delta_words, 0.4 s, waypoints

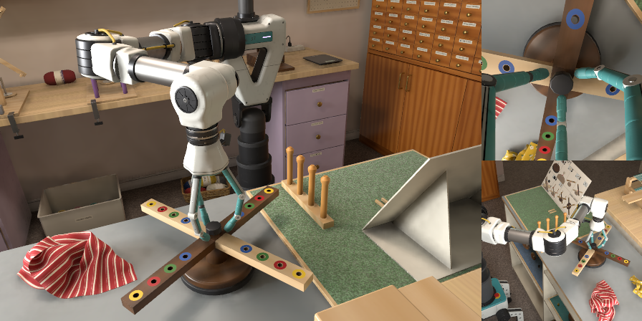R -85 480 634, 0 100 0, 56 0 -83, 43, tips 0 -28 199, 24 14 199, -24 14 199. Base. Camera 588, -3 46 89, 100 6 0

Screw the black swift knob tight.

R right 0 ccw 63 open 1t500500500i500500500m500500500
